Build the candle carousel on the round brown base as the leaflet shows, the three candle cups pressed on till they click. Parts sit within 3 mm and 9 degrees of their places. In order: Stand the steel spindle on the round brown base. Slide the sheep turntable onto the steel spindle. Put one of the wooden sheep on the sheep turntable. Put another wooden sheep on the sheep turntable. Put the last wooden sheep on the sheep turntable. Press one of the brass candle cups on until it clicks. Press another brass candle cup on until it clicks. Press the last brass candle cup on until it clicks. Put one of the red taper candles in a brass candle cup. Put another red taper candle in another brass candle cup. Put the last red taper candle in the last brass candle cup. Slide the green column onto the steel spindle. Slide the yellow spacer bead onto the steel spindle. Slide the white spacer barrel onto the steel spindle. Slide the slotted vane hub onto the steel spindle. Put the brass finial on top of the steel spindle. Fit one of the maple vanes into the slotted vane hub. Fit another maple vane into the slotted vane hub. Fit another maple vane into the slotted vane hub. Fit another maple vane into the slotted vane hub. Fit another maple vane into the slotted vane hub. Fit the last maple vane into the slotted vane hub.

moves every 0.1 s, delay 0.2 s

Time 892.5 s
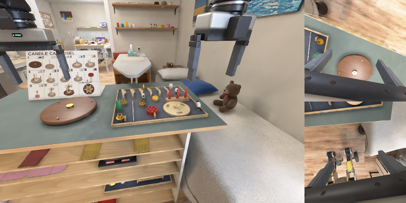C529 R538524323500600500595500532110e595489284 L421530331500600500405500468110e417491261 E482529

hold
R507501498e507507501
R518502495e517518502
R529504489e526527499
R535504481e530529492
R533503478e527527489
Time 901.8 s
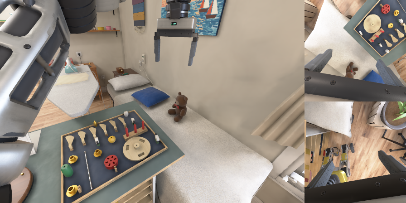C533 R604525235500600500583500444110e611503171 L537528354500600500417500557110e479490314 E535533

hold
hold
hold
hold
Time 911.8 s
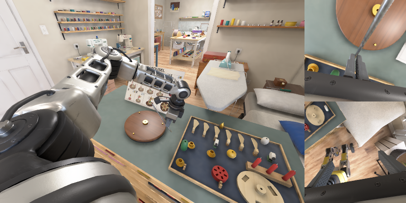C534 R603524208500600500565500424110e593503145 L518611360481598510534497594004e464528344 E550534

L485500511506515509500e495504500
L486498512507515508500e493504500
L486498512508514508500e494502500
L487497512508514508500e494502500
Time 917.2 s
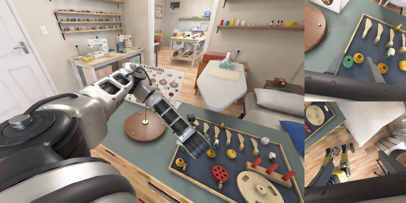C534 R603524208500600500565500424110e593503145 L547613336524571566594500465052e485541342 E550534

L544505468500519500500
L544507467500519500500
L544507467500519500500
L544507467500519500500
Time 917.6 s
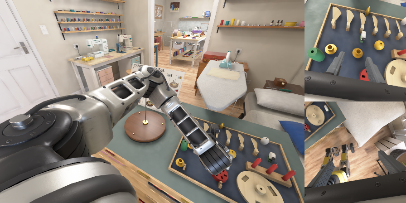C534 R603524208500600500565500424110e593503145 L566616322541572556580500441052e499543337 E550534

L544507467499519500500
L543508466499519500500
L542508467499518500500
L541508468500518500500e523503480
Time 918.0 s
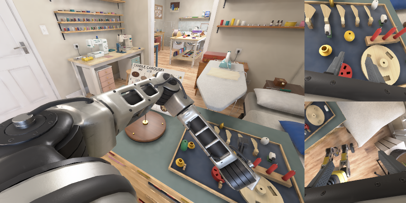C534 R603524208500600500565500424110e593503145 L586619308555572542561500421052e511545330 E550534

L533509474500515499500e519504482
L523510482500510499500
L511508491499505500500
hold
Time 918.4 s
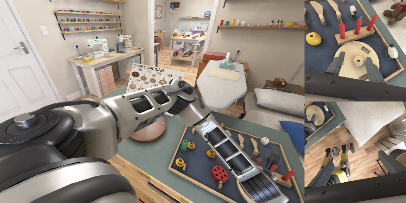C534 R603524208500600500565500424110e593503145 L600623297563572530543500410052e519547322 E550534

hold
hold
L500506501500500500488
L501512501
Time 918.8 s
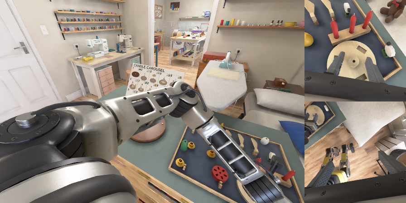C534 R603524208500600500565500424110e593503145 L601624296563572528541500409052e519548321 E550534

L500513500
L500510500
hold
hold
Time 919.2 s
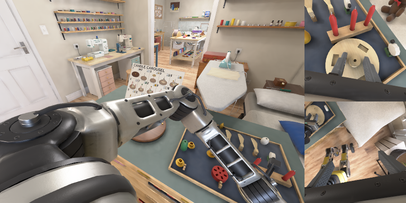C534 R603524208500600500565500424110e593503145 L601628296563572528541500409040e520551320 E550534

L500500500
L500500500500500500460
hold
hold
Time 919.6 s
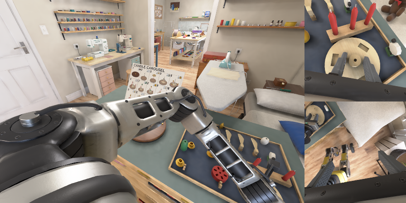C534 R603524208500600500565500424110e593503145 L601629296563572528541500409035e520551320 E550534

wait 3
L498486500
L493472502500498500500
L480468510501492500500
L466473519500487500500
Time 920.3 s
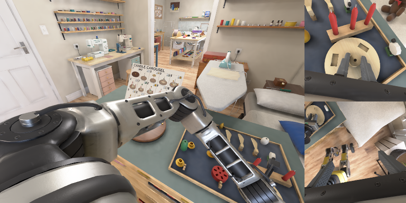C534 R603524208500600500565500424110e593503145 L600625296563572528541500409026e519547322 E550534

L462476529500483500500
L463478536500481500500
L464479538500481500500e477483518
L464479539500481500500e475484517
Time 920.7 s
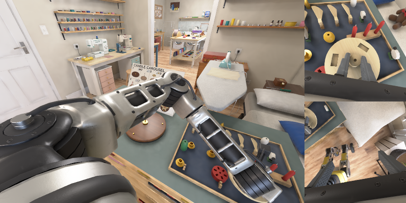C534 R603524208500600500565500424110e593503145 L587613305556572541559500419026e510541331 E550534

L464479540500480500500e474486516
L463480539500480500500
L463480539500481501500
L463479539500481501500
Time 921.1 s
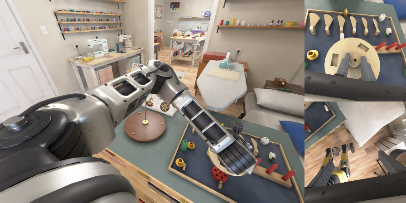C534 R603524208500600500565500424110e593503145 L571604322543572554579499439026e498534338 E550534

L463479539501480500500
L463480538501480500500
L463479538500481500500
L463479538500481500500
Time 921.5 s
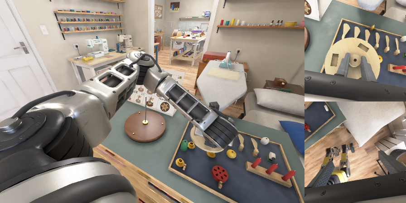C534 R603524208500600500565500424110e593503145 L555595338526572564593500463026e484530342 E550534

L463479537500481501500e470490503
L463479536500481501500e472490501
L463479536500481500500e472493500
L463480536500481500500e471496500
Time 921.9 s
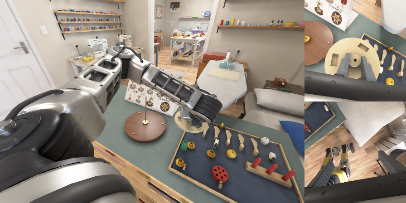C534 R603524208500600500565500424110e593503145 L539586354507573568600500490026e470526344 E550534

L463480536500481500500e476496498
L465480535501482500500
L470482529501484500500
L476485522500487500500
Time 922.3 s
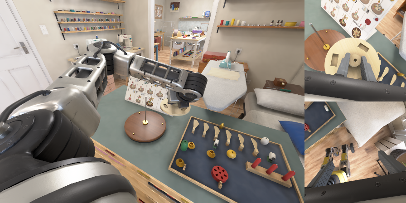C534 R603524208500600500565500424110e593503145 L523577369487573567598500519026e458524343 E550534

L486492513500493500500
hold
hold
hold
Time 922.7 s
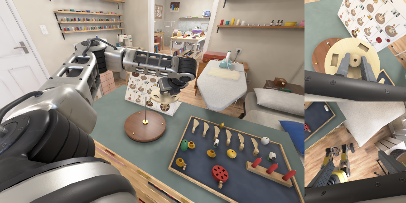C534 R603524208500600500565500424110e593502145 L514572377477573565594500533026e455524343 E550534

hold
hold
L501500500
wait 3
L489501501
